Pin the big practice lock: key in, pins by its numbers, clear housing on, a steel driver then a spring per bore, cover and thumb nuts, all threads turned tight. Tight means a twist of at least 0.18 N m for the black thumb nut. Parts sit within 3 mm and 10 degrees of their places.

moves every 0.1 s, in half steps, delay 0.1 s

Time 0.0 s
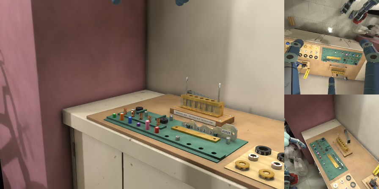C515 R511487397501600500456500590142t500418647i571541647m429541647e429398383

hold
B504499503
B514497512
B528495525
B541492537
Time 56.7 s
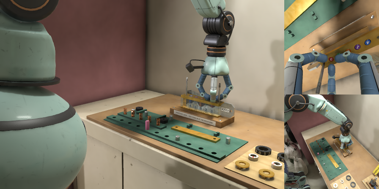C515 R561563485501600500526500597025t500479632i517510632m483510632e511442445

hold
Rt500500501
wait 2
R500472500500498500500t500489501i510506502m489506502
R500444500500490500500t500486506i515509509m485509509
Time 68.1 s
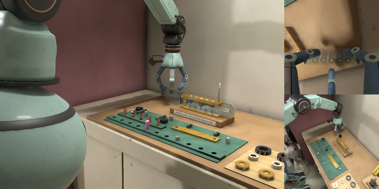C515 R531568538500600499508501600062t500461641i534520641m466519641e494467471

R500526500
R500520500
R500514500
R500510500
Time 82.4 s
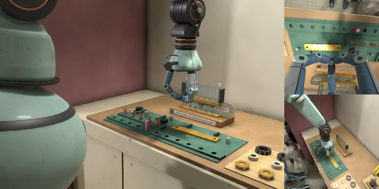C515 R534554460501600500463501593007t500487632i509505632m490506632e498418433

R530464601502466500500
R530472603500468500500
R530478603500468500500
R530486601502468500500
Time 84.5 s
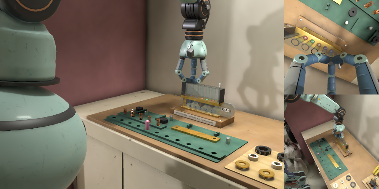C515 R545552500500600500429500571007t500488632i509505632m490506632e500434450

hold
R500500500498504500500t500503498i497497497m503498498
R500500500498510500500t500500501i499500500m501500500
R500500500500512500500t500498500i502501500m498501500
R500496500500510500500t500496500i503502500m496502500
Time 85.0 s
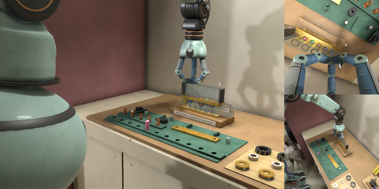C515 R545552500500600500433500574009t500487633i509505633m489506632e500434450

R498478500500506500500t500490500i511506500m491505500
R496462500t500489500i512507500m491505500
R486458498500502500500t500493500i508505500
R474470494500506500500t500498500
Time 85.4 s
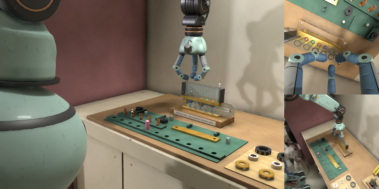C515 R544546500500600500436500576029t500476633i519511633m481511632e498430449

R458490491500508500500m499501501
R442514489500510500500
R428538489498512500500
R422554487498516500500
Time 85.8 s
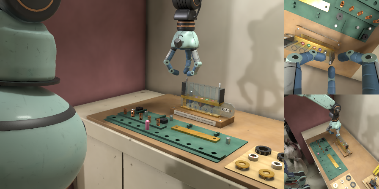C515 R536545498501600500440500580033t500476633i521512633m479512633e494426448

R420566485500516502500
R422568485500516502500
R426572487500516500500
R430570487500516500500
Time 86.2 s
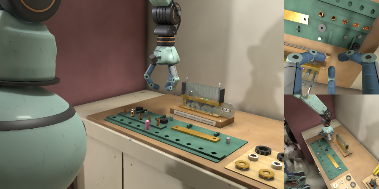C515 R517560495500600499451501587033t500476633i521512633m479512633e490428453

R444558489500512500500
R462542493
R478524496
hold
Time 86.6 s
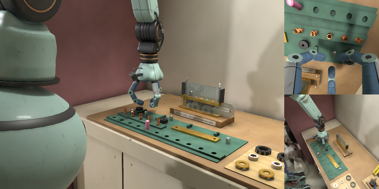C515 R507572493500600499457501590033t500476633i521512633m479512633e488432458

hold
hold
R500510500500502502500t500505500i496497500m505497500
R500522502
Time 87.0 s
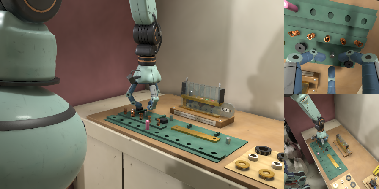C515 R506573492500600499457500590031t500477633i520512633m480512633e489433458

R500526502t500505500i496497500m505497500
R500524500t500503500i496498500m505497500
R500520500502500500500t500503500i496498500m505497500
R500514500t500503500i496498500m505497500
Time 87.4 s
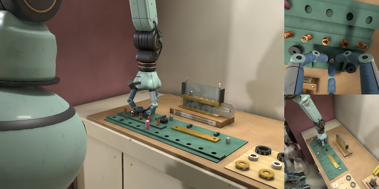C515 R506578493499600500458500591018t500482633i515509633m486508633e490437460

Rt500504500i496497500m505497500
Rt500504500i496497500m505497500
Rt500504500i495497500m505497500
Rt500502500i499500500m501500499
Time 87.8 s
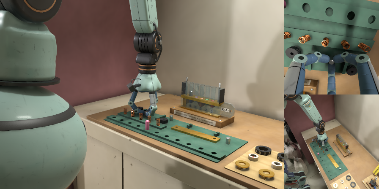C515 R506579493499600500458500591010t500486633i512506633m490505634e490438461

Rt500502498i497499497m504498496
Rt500504496i494497494m507496494
R500496500t500505496i491495493m509495493
R500478500i492495495
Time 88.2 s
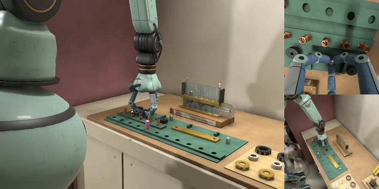C515 R506579493499600500458500591007t500487632i511506632m492505632e490437461

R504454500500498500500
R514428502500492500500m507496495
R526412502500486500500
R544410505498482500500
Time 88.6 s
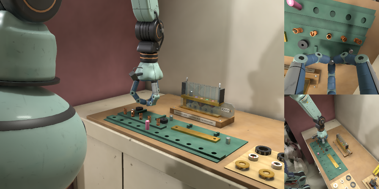C515 R509564493500600500453499588007t500487632i510506632m492505632e488428454

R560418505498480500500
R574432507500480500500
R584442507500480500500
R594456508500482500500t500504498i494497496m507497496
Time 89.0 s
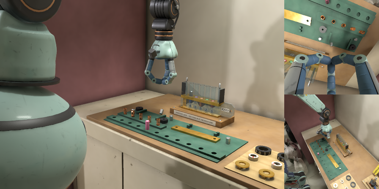C515 R524549494500600500440500580001t500490630i508504630m494502630e490422447

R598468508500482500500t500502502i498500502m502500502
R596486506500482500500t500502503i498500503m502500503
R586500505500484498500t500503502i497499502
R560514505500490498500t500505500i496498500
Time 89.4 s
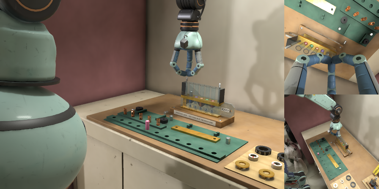C515 R544545496499600500430500572000t500491634i508504634m494503634e498429447

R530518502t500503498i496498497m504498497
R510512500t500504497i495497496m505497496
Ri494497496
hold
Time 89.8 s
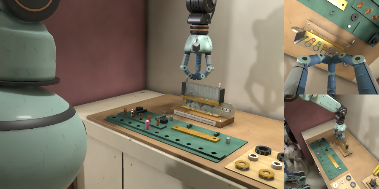C515 R548547496500600500429500570000t500492634i507504634m494503634e501432447

R494498502500502500500t500503498i495498497m504498497
R476492504500510500500t500496499i502502498m498501498
R456484505500528500500t500488500i510506498m489506499
R440480509500556500500t500485500i514508499m485509499
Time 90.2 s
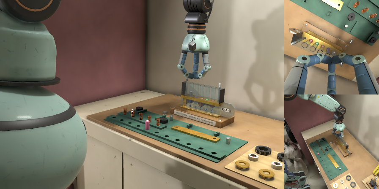C515 R545546497500600500433500574002t500490633i508504633m493504633e500430447

R430484511500578500500t500488499i512507500
R428494509498584500500t500494499
R434508509498584500500
R446530507500580500500
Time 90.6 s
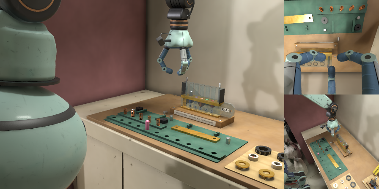C515 R529544499500600500490500600032t500476632i521512633m479512632e491423448

R460548505500578500500
R476564504500582500500
R486574502500588500500
R492578500500590498500
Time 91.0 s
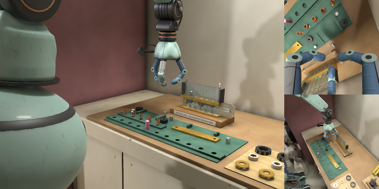C515 R522557499500600500550501587033t500475632i521512633m479512632e491429453

R496578500500584498500
R500576500500568500500
R500562500502548500500
R500534500502524498500
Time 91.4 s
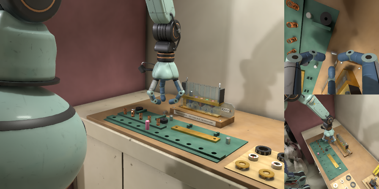C515 R522572500499600499584501554033t500475632i521512633m479512632e494437458

R500510500500508498500
hold
hold
R500506500502496502500
